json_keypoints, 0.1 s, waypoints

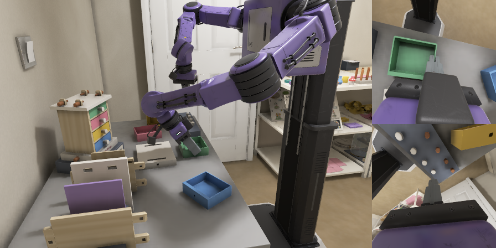R 365 -179 118, -8 -15 -98, 88 -48 0, 0. L 388 152 26, -57 -3 -82, -6 100 0, 2. Base. Camera 520 936 428, -12 -92 -36, -99 14 -3
{"right": {"points": [375.1, -160.3, 236.2, 356.4, -173.9, 118.0, 373.9, -183.5, 118.1]}, "left": {"points": [456.3, 156.2, 124.5, 387.0, 163.5, 26.1, 388.3, 141.3, 26.1]}, "base": [0.0, 0.0, 0.000]}

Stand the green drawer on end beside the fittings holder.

{"right": {"points": [374.8, -160.8, 235.5, 356.3, -174.2, 117.3, 373.9, -183.9, 117.4]}, "left": {"points": [451.3, 156.8, 154.9, 389.9, 162.1, 51.5, 389.4, 142.1, 52.7]}}
